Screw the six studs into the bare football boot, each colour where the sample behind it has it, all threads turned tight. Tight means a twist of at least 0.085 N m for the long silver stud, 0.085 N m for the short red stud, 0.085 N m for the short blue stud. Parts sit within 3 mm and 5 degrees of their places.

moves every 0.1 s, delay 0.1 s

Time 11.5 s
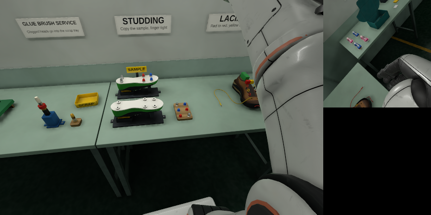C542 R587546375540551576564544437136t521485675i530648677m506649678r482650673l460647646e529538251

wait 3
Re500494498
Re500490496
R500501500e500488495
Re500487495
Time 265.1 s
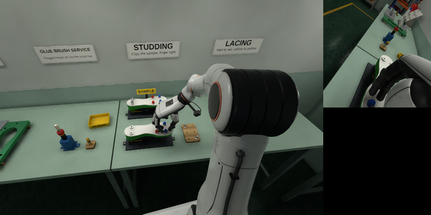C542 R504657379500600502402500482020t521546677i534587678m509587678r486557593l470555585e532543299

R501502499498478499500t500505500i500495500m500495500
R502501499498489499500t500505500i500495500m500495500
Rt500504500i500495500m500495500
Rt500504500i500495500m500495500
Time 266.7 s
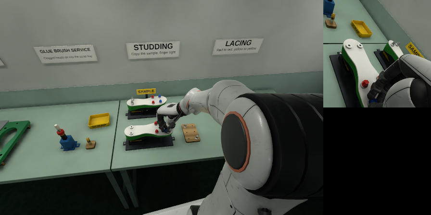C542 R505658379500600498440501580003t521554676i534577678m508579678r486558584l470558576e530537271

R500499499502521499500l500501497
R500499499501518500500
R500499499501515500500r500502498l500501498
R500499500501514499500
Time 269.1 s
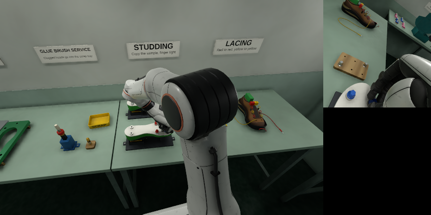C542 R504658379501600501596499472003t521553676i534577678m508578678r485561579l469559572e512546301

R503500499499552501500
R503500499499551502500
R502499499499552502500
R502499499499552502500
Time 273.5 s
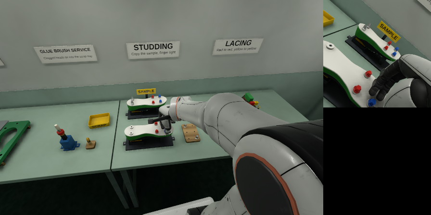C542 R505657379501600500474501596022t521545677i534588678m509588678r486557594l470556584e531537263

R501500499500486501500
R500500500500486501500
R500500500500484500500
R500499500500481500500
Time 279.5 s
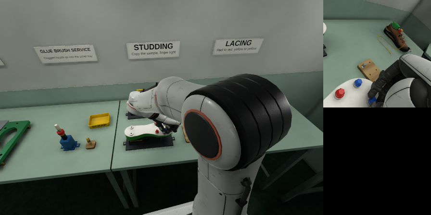C542 R505659378500600502596500527000t519556676i534581678m508572676r485561580l469560572e518540288

R501501500498555500500
R501501500498554500500
R501501500499553500500t512525490i495479492m500499500
R501501500499554501500
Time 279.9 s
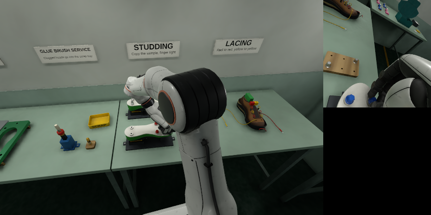C542 R504659378501600501586500449000t519556676i534581678m508572676r485561580l469560572e511549307

R501501500499552501500
R501501500499546501500
R501500500500539501500
R501500500500531501500
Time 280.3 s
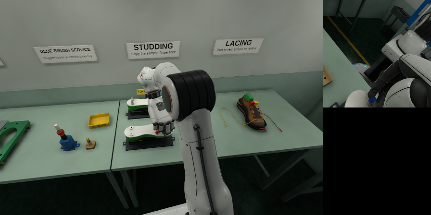C542 R504659379501600500534500406000t517557675i534580679m508573677r485561580l469560572e514555317

R501500500500522502500t515524490i496480491m500497498
R501500499500514501500
R501500499t517523491i495480491m500495497
hold
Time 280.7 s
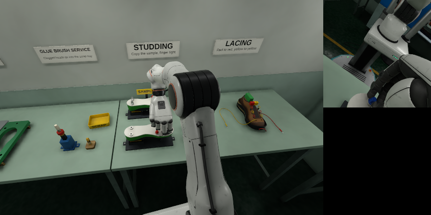C542 R504659379501600499512499401000t516558675i535579678m508575677r485561580l469560572e517556319

hold
R501498499t512515495i496487495m500496499
R501497499t503504499i499497499m500499500
R502496499t500499500i500501500m500501500
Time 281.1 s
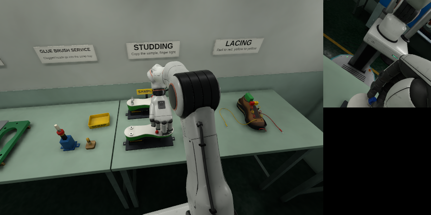C542 R504659379500600499513499401000t515557675i535579678m508574677r485561580l469560572e517556319

R504496499t500499500i500502500m500502500
Rt501499500i500503500m500503500
R503498499t502499500i500503500m500503500
Rt504494500i500507500m500510500r500499502l500499502
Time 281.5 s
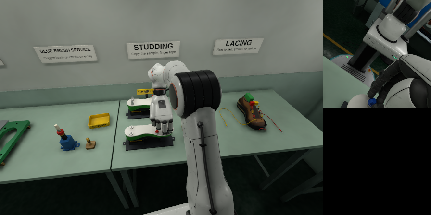C542 R504658379500600500512500401005t513553675i535582678m508577677r485561580l469560572e518555319

Rt507491500i499506500m501510500r501496505l501496504
R501499499t508491501i499504500m501508501r500497509l500498506
Rt505495501r500499506l502497506
Rt502499501i499500500r500500504l501499508
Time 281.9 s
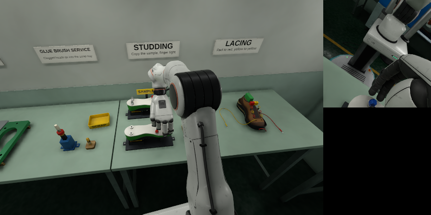C542 R505658379501600500512500401023t522544676i534588678m509587678r486557588l469556578e517555319

R501496499t500501500r500500503
R501492499r500500503
R500489499r500500503
R501487500500499501500r500500503l501500501
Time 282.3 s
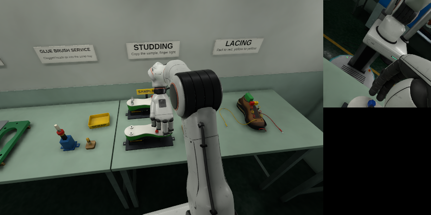C542 R505656379500600500512500401022t522544676i534588678m509588678r486557591l469555584e518555318

R507485506500492500500r500500503
R514484512500481500500
R519489518500466500500
R523494521500454499500
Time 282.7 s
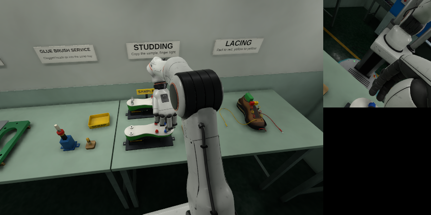C542 R510650384499600500539500408022t522545676i534588678m509588678r486557594l470555585e517554317

R522498520500448499500
R520500518500447499500
R518502516501447499500
R517503516501447499500
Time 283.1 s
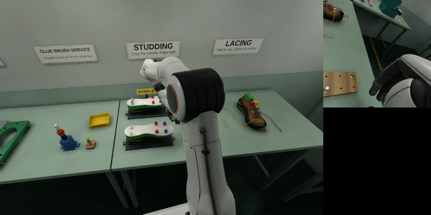C542 R519650392499600499593501464022t522545676i534588678m509588678r486557594l470555585e517549309

R515503514501450499500
R514504513502451499500
R514505512502452500500
R513505511502455500500
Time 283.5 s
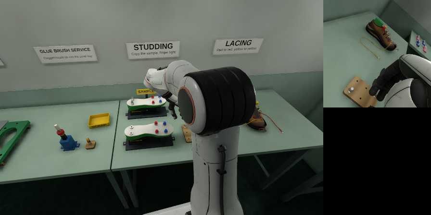C542 R525652399500600498593501536022t522545676i534588678m509588678r486557594l470555585e522542295

R512506510502457500500
R511507509502459500500
R511508509501460500500
R509507507502467501500
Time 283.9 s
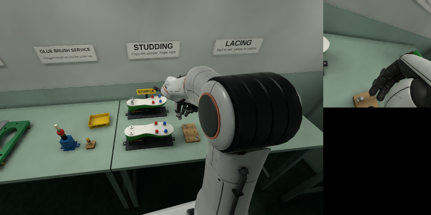C542 R530656404501600498554502584022t522545676i534588678m509588678r486557594l470555585e528539286

R507505505502475501500
R506504504502479501500
R505504504501482501500
R505504503501485500500
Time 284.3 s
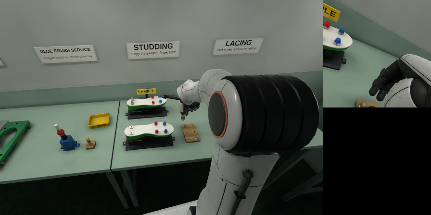C542 R532659406500600499523501597022t522545676i534588678m509588678r486557594l470555585e530539286

R504504503501487500500
R504504502501488501500
R504504503501488501500
R504504502501488500500
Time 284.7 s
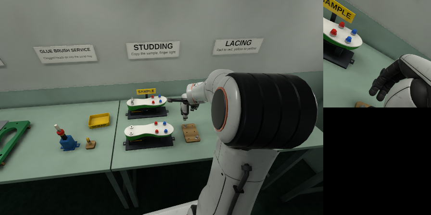C542 R534660408500600499503501600022t522545676i534588678m509588678r486557594l470555585e532540289

R503504502500488500500
R503504502500488500500
R503505503500486501500
R504507502500485501500
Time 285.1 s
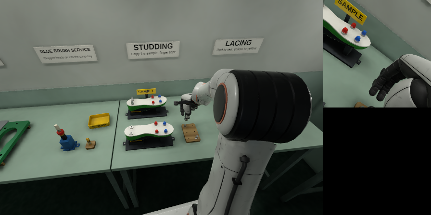C542 R535663409501600499484501599022t522545676i534588678m509588678r486557594l470555585e534541293

R504509503500482500500
R504511503501480500500
R504513503501478501500
R503516502500477501500
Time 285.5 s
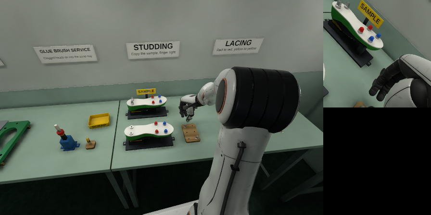C542 R536668411501600500456500590022t522545676i534588678m509588678r486557594l470555585e538544301

R503517501500479501500
R502512500500488500500
R501505499500495500500
hold
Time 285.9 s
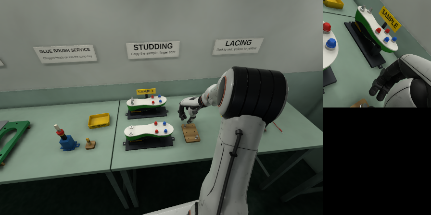C542 R537673411500600500438500578022t522545676i534588678m509588678r486557594l470555585e541548308

R500500499
hold
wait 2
R500504499
R500510499500499500500
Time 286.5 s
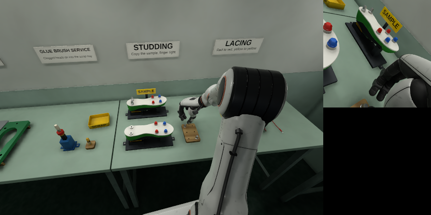C542 R537674411500600500438500578022t522545676i534588678m509588678r486557594l470555585e541548308

R500517498500498500500
R501520499500497500500
R501519499
R500512499
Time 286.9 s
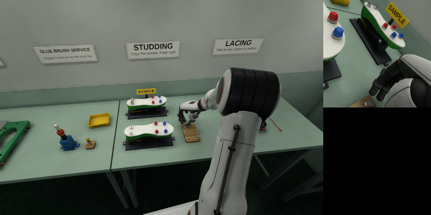C542 R537682411500600499435501576022t522545676i534588678m509588678r486557594l470555585e542551313

R500507498
R500504499t500502500i500498500m500497500
R500501499t500504500i500496500m500495500
Ri500496500m500495500
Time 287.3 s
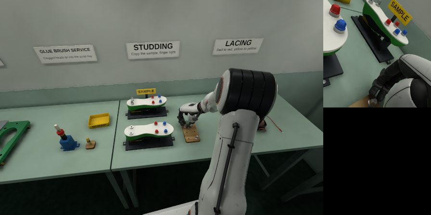C542 R537684411500600499435501576018t522546676i534586678m509585678r486557594l470555585e543552314

Rt499503500i500495500m500495500
Rt499503500i500495500m500495500
Rt500503500i500495500m500495500
Rt500504500i500495500m500494500
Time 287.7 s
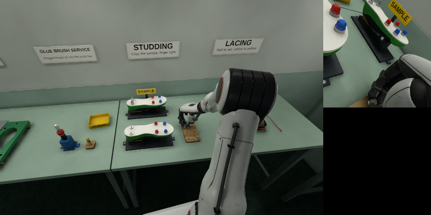C542 R537684411500600500435500576008t521550676i534580678m509579678r486557594l470555585e543552314

Rt500499500i500495500m500500499
Rt500501500i500499500m500498499
Rt500504499i499499499m500497498r500500497l500501498
Ri499500499m500497499r500500496l500500496
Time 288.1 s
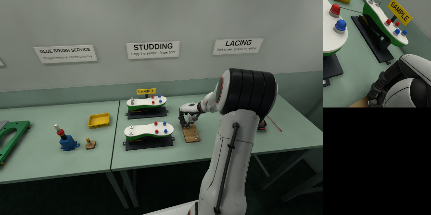C542 R537684411500600500435500576007t521550677i534578678m509578678r486557593l470555584e543552314

Rt501505499i500498499m500497499r500500496
Rr500500496l501501497
Rr500501497l501501497
Rr500501497l500501498
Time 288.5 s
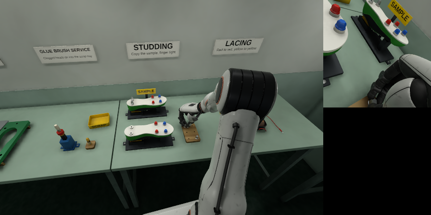C542 R537684411500600500435500576006t521551677i534578678m509578678r486558588l470556579e543552314

hold
R500498499
R500496499
R500494499
R500493499
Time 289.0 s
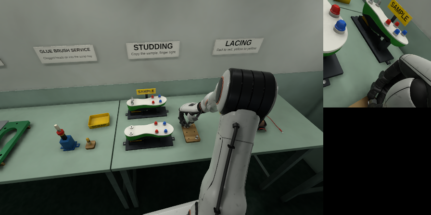C542 R537684411500600500435500576005t522551677i534578678m509578678r486558587l469557579e543552314

R500492499
R500489499
R498480498500497500500
R495470497500494500500
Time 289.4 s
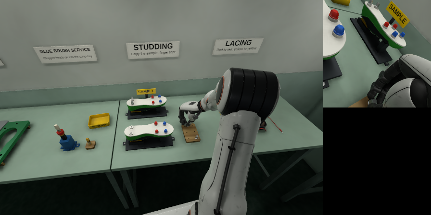C542 R537680411500600500435500576005t522551677i534578678m509577678r486558587l469557579e542550311

R485460493500486500500
R474454488500478500500
R464455484500472500500
R457462480499468500500
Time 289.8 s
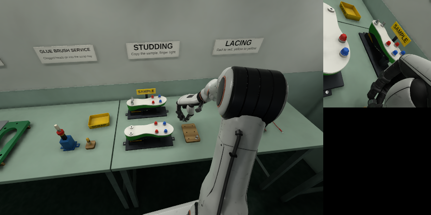C542 R529662408501600501418500558005t522551677i534578678m509577678r486558587l469557579e538546304

R452471478498465501500
R450476478498462501500i499498499r499501499l501501499
R448481477498461501500
R446484476498461501500
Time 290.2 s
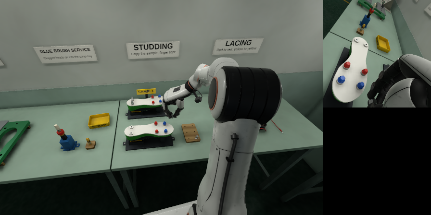C542 R508650398501600502400501507005t522551677i534578678m509577678r486559586l470557578e533546306

R445487475498461501500
R444490475498461500500
R445494476498464500500
R444496475498467501500
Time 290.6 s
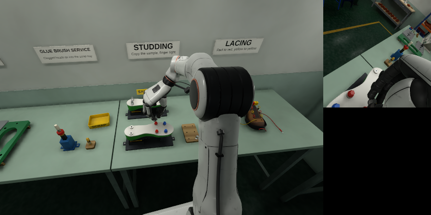C542 R485645388501600502413502451005t522551677i534578678m509577678r485559586l470558578e523549311

R446499476498471501500
R451501478498477501500
R463504483498484501500
R476505488499491501500
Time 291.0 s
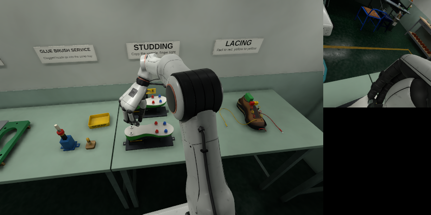C542 R463645379501600501438501421005t522551677i534578678m509577678r485559586l470558578e512553314

R488504493499496501500
R496503497
R500501499
hold
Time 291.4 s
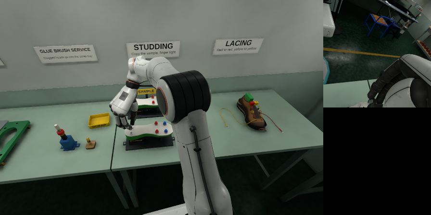C542 R458647376500600500443500418005t522551677i534578678m509577678r485559586l470558578e510554315

hold
hold
hold
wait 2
R501505500
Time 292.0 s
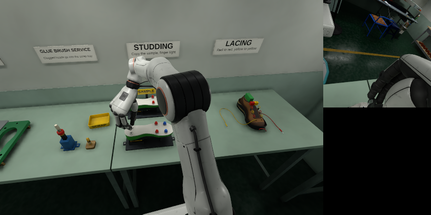C542 R458646376500600499443500418005t522551677i534578678m509577678r485559586l470558578e510554315

R501511500
R501516499
R501517499
R501513499
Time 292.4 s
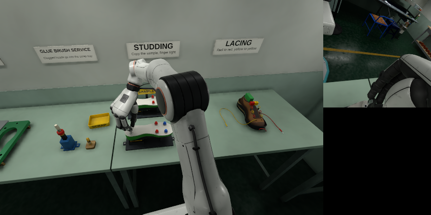C542 R458652376500600499443499418005t522551677i534578678m509577678r485559586l470558578e510556317

R501508499
R501504499
R501503499
hold
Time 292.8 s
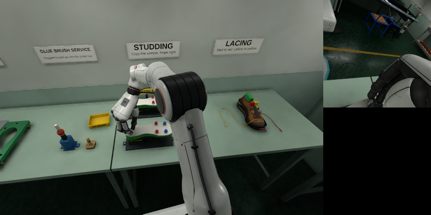C542 R458656377500600499443499418005t522551677i534578678m509577678r485559586l470558578e509556318

hold
hold
R502500499
hold
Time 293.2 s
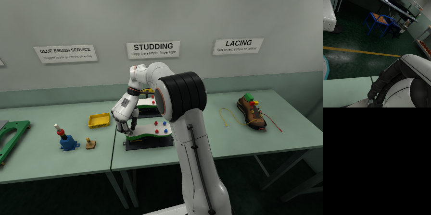C542 R458656376500600499443499418005t522551677i534578678m509577678r485559586l470558578e509556318

R502500500
hold
hold
R502499499501510500500t500505498i499497499m500497499
R502499499501523500500t500509497i499495499m499495498r500500498l500500499
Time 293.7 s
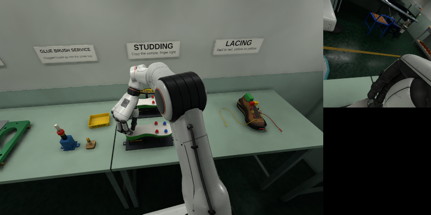C542 R458657376500600499441500419005t522552676i534578678m509578678r485559586l470558578e510555316

R502499499500536500500t501511497i499494499m499494498r500501496l500501497
R502499499500547500500
R502499499501552501500m500494498r500501497l500501497
R502499499502553501500r500501497l500501498
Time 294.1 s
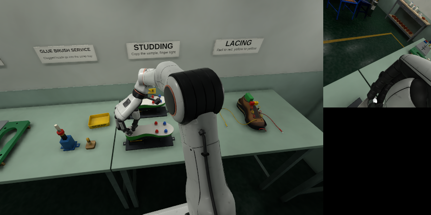C542 R458657376501600498406501465003t521553676i534577678m509577678r486560582l469559575e518546304

R502500499502549501500i498495498r500502497l500501498
R502500498502545500500
R501499498502539500500
R501500498502531500500
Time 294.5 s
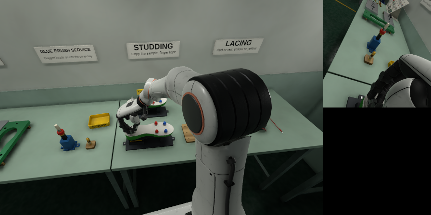C542 R458657376500600498406501535003t521553676i534578678m509577678r486561579l468560573e523539286

R501500499502527500500
R501500499501524500500
R501500499501519500500
R501500499501517500500
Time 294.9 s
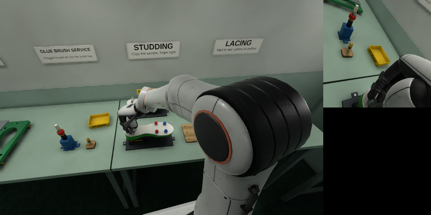C542 R458657376500600499427501568003t521553676i534578678m509576678r486561579l468560572e524538279

R501500499501515499500
R501500499501513499500
R501500500500513500500
R501500500500513500500
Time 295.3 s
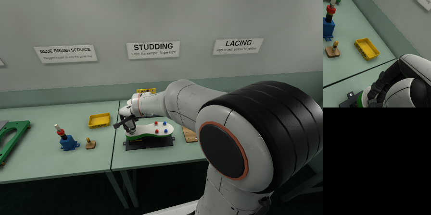C542 R458657376500600500444500583003t521553676i534578678m509576678r486561579l468560572e525537276

R501500499500513500500
R501500499500513500500
R501500499500514500500
R501500500500516499500
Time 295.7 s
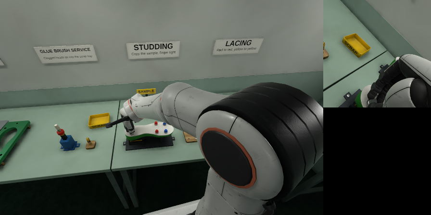C542 R458657376500600500461500592003t521553676i534578678m509576678r486561579l468560572e525537275

R501500500500518499500
R501500500500520500500
R501500499500527500500
R501500500500535499500
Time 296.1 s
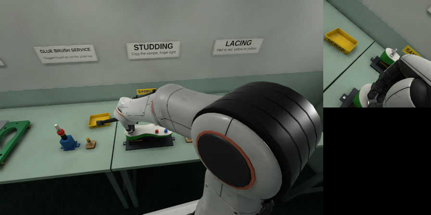C542 R458657376499600500489500599003t521553676i534578678m509576678r486561579l468560572e522538277

R500500500500541499500m500494497
R500500500500545499500
R500500500500547499500
R500500500499549499500
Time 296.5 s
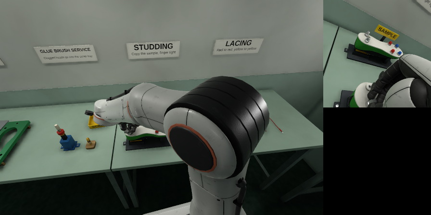C542 R458657376500600501550500587003t521553676i534578678m509576678r486561579l468560572e510541285

R501500501499552500500
R501500501499553500500
R501500500499554500500
R501500500498553500500
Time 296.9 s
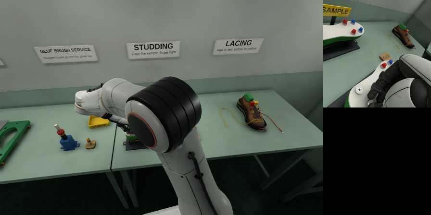C542 R458657376500600501597500526003t521552676i534577678m509576678r486561579l468560572e495552300

R501500500498553501500
R501500500499554501500
R502500500499553501500
R502500501499552502500
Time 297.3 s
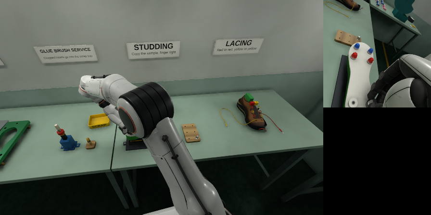C542 R458657376501600501585499448003t521552676i534577678m509576678r486561579l468560572e490563315

R502500501499552502500
R502500501500551502500
R502500501500547502500t501507498i499496499m499496498
R502499500500537502500t500502500i500499500m500499500
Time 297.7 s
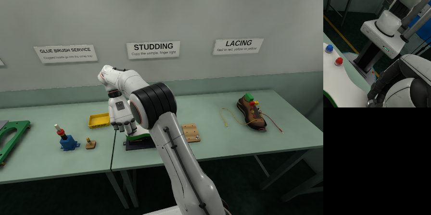C542 R458657376502600500524500403003t521553676i534577678m509576678r486561579l468560572e497566323

R502499501500525502500t500499500i500501500m500501500
R502499500500512503500t500499500i500502500m501502500
Rt501498500i500502500m500502500
Rt501497500i500503500m500503500
